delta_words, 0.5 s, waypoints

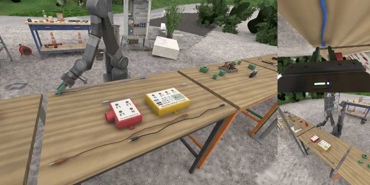R -483 479 688, -67 66 -34, 45 0 -89, 28. Base. Camera 506, 3 56 83, 100 -6 0

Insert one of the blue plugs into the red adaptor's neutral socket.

R right 1 down 15 away 1 tipaway 0 B500500500
